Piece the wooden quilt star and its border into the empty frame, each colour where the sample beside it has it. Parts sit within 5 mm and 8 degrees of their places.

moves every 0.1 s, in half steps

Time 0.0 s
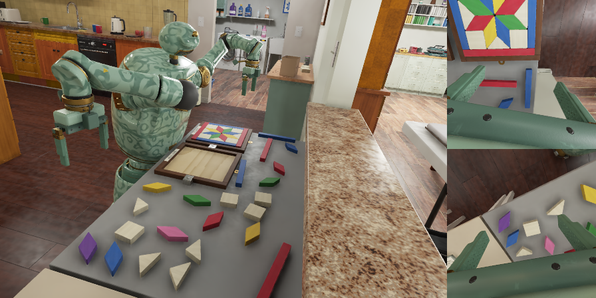C525 R419593418499600500547500588110e477558455 L543590608501600500546499589110e510537672

hold
R496500500
R482498505502506505500
R461498514507512514500e490522483 L497498501
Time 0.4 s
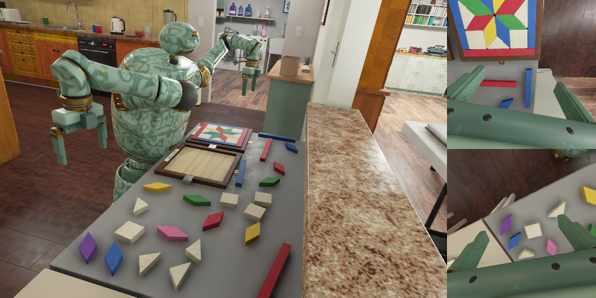C525 R416593419496600502550500587110e477558454 L543590608501600500546499589110e511537672

R438494521513520521500e482536470 L497498501
R418488532518528530500e470550458
R401476546520538539500e458564451
R393456560520546548500e445572447
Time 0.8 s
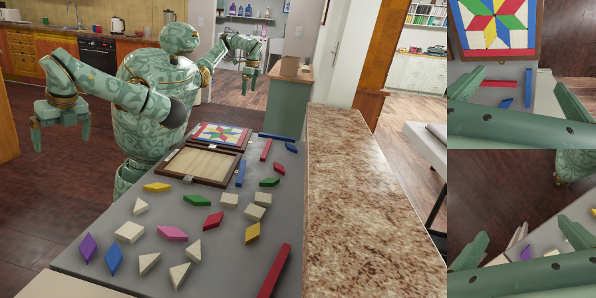C525 R398589427474595519569505572110e470569446 L543590608501600500546500589110e510537672

R394434571522552555500e429576447
R404410584524560565500e413580449
R428386593522566573500e398578453
R462366597517572580500e382570459
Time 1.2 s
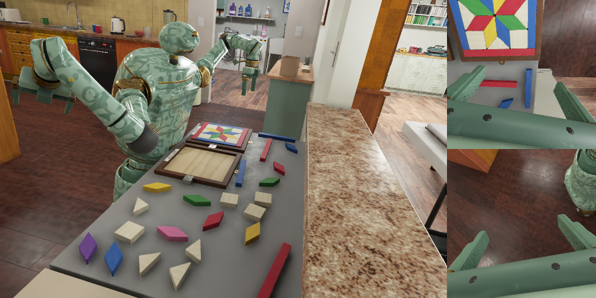C525 R380567446449568552586536537110e452585435 L543590608501600500546500589110e510537672

R501360592513574584500e371556470
R537366584505574588500e365538478
R570380570499572591500e363516488
R598400556494570593500e366496496
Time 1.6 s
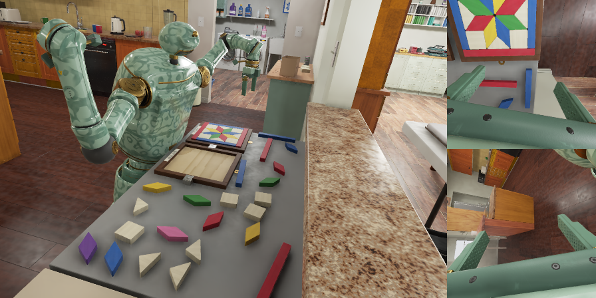C525 R391540463453532582552585496110e423593430 L543590608501600500546500589110e510537672

R618424541488568593500e377474502
R630452527486562592500e389454508
R631478516482556590500e407444514
R625502505481550588500e426436515
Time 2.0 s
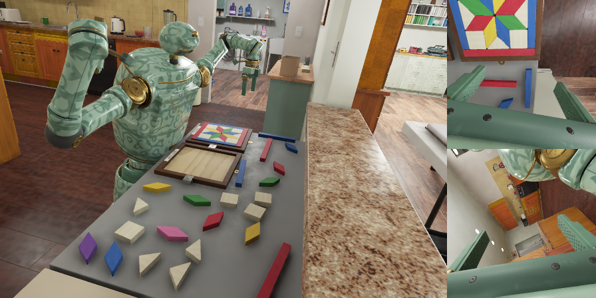C525 R419532468476518595479595477110e399584431 L543590608501600500546499589110e510537672

R611522496480544581500e440432517
R594534489480536574500
R575538487482530566500
R560540487482524556500
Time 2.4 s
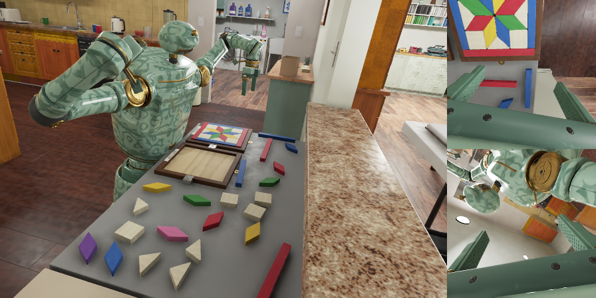C525 R438540465490522597427565477110e389570435 L543590608501600500546499589110e511536672

R540534489486518542500
R526524492490512528500
R513514495495508517500
R504504500
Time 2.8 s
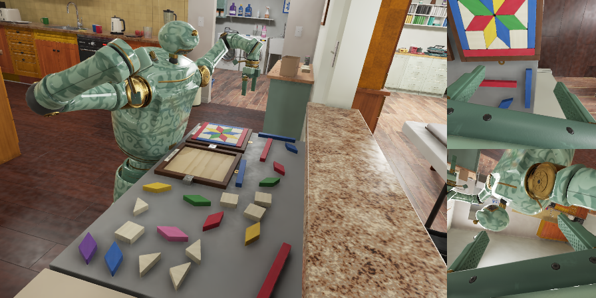C525 R443545463493526596414548480110e388563436 L543590608501600500546499589110e511536672

R500500500
hold
hold
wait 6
R504510495496504505500
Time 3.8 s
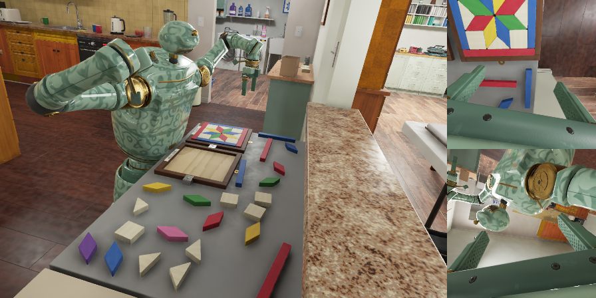C525 R443545463493527596414548481110e388563436 L543590608501600500546499589110e511536672

R515532485489514515500
R529558473482524525500
R539580460478534534500e502526496
R545602448473542543500e502530496
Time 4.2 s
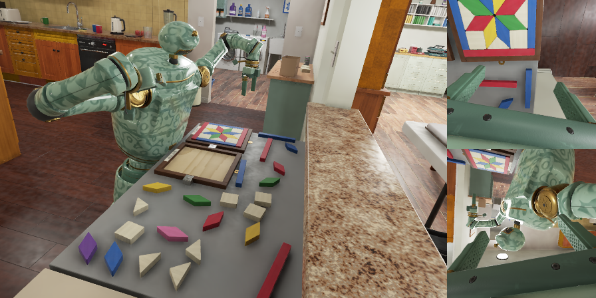C525 R451560456506540592403526495110e388566436 L543590608500600500546500589110e510537672

R552622436466550553500e507536490
R552634427463556558500e515536491 Le500498500
R550646415460560561500e519536491 Le500500500
R547650407456564561500
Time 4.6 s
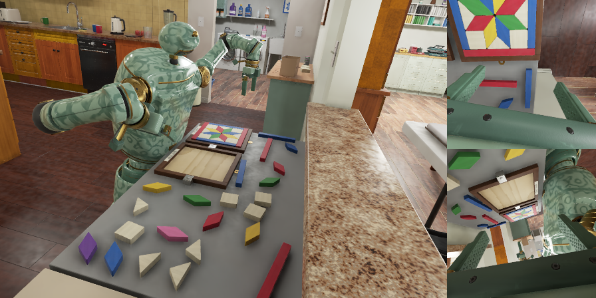C525 R462589440517567572407488534110e391574434 L543590608501600500546500589110e510537672

R545652397450568563500
R536634398450562554500e536524487
R528610401448556545500e535510489
R521584407449552537500e534510491
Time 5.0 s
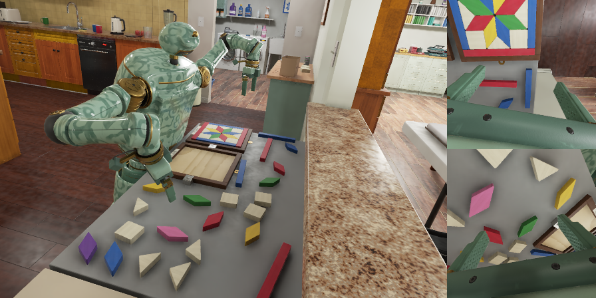C525 R470617417510593534442478578110e399580431 L543590608501600500546499589110e510537672

R516564415450544528500e532508492
R513544427455534522500e527504494
R511526441465526515500e521502496
R508512462474518508500e514500498
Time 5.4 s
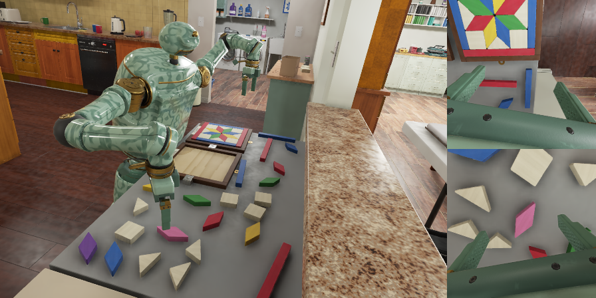C525 R473625402501600504465496594110e406581429 L543590608501600500546499589110e510537672

R502504481486510502500
R501500494496502500500
hold
hold
hold
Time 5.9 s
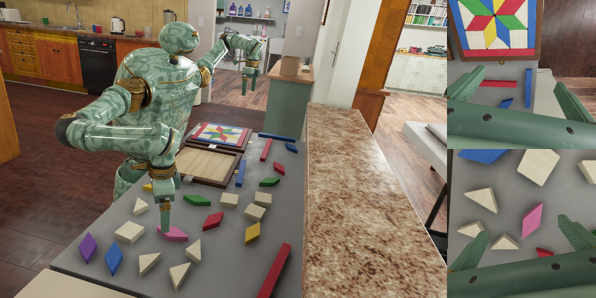C525 R473626401500600500467500595110e407581429 L543590608501600500546499589110e510537672

B499498503
B497493508
B495487515
B492481521
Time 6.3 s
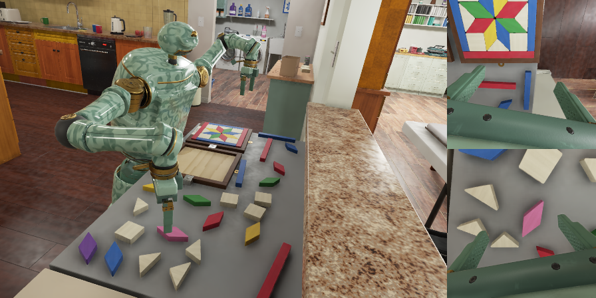C525 R475625400500600500465500594110e408581427 L540590609500600500544500590110e506537672

B490475528
B488470533
B487465539
B486460543
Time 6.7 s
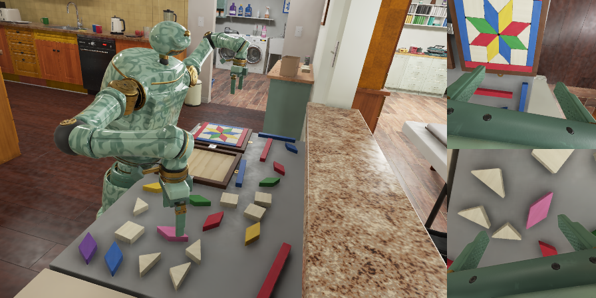C525 R482625397500600500456500590110e413581417 L525590612501600500535500594110e485537671

B484457548
B483454552
B482452553
B482449555
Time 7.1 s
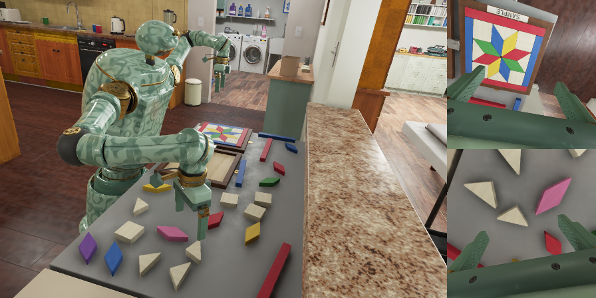C525 R493625395500600500442500582110e422581403 L503590613501600500520500598110e454537666

B482448557
B481448558
B481449557
B482450555
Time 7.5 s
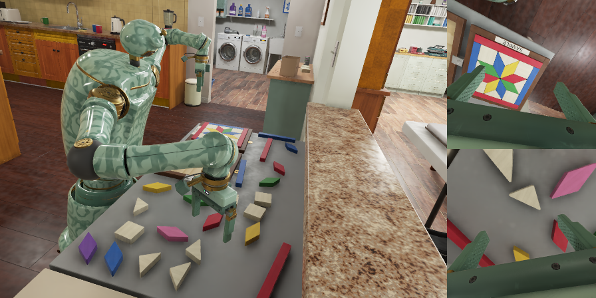C525 R507625394500600500429500570110e435581390 L477590610500600500502500600110e420537653

B483453552
B484455550
B484458547
B485462543
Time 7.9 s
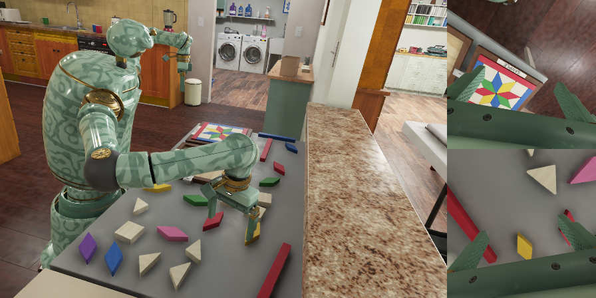C525 R519625395500600500419500558110e448581380 L456590604500600501487500599110e393537638

B487466538
B490472531
B491477525
B493483519
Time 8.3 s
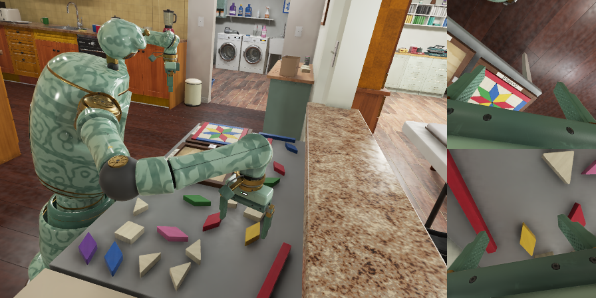C525 R526626396500600500413500550110e458581374 L443590598500600501477499597110e376537626

B495489513
B498495506
hold
hold
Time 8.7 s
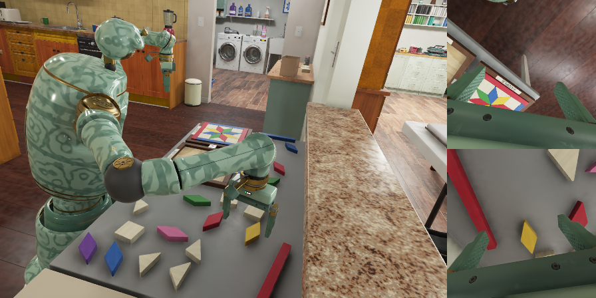C525 R528625397500600500412500548110e460581373 L440590597500600501474499597110e372537622

hold
hold
R508502497499500497460
R519508491498500495460
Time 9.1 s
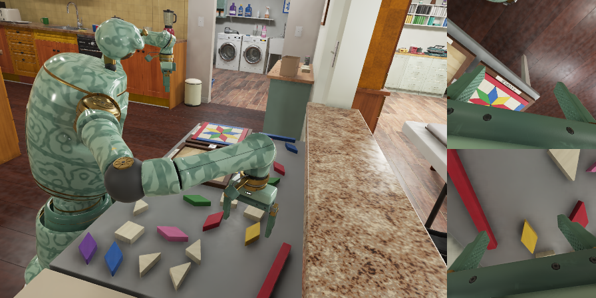C525 R528625397500600500412500548109e460582373 L440590597500600501474499597110e373537622

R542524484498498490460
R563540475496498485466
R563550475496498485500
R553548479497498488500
